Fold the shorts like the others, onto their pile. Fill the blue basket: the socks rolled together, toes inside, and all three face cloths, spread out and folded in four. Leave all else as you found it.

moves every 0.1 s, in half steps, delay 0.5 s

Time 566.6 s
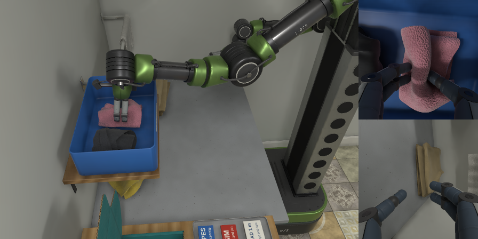C543 R534710558419557488442418503040t500471646i512528647m488528647e656656571 L452664430483599500496500600022t500521643i512482645m488481645e544625436

hold
L504498500t500502500
Lt500505500i500496500m500496500
Lt500505500
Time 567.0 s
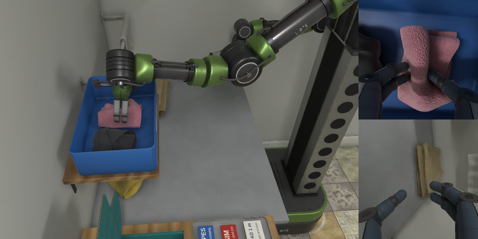C543 R534710558419557488442418503040t500471646i512528647m488528647e656656571 L452664430483599500496500600039t500529645i512473647m488473646e544625436

Lt500505501
hold
L502496502t500503500i500498500m500498500
L502490500t500502500i500499500
L502484498t500502500i500498500m500498500
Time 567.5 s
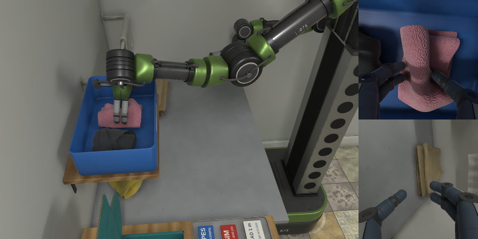C543 R534710558419557488442418503040t500471646i512528647m488528647e656656571 L452664430483599500496500600048t500534645i512468647m488468647e544625436

L502472494t500501500
L504464492i500498500m500498500
L504454492t500499500
L504448494
L504436498500500504500
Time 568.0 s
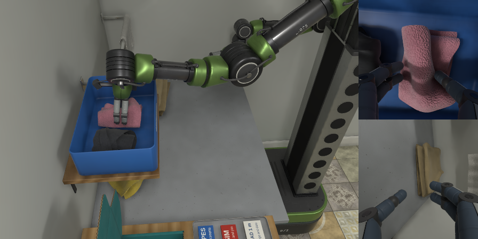C543 R534710558419557488442418503040t500471646i512528647m488528647e656656571 L452664430483599500496500600054t500537646i512466647m488466646e544625436

L504422504500500508500
L507408512499500512500
L509402515499500512500
L509410517499500512500
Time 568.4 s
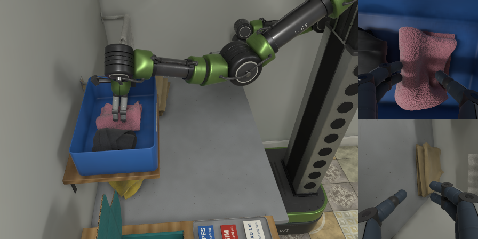C543 R534710558419557488442418503040t500471646i512528647m488528647e656656571 L452658428483599500496500600056t500538646i512465647m488465646e543623435

L507428514501500512500
L505456510500500508500
L504478504
hold
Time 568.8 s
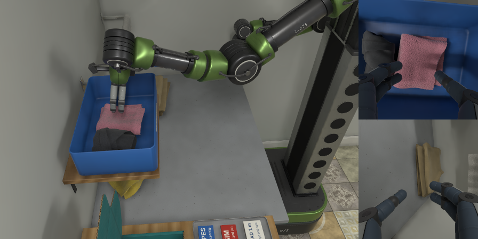C543 R534710558419557488442418503040t500471646i512528647m488528647e656656571 L452646429479598499496500600056t500537646i512465647m488464646e542622435

hold
hold
L502498502
hold
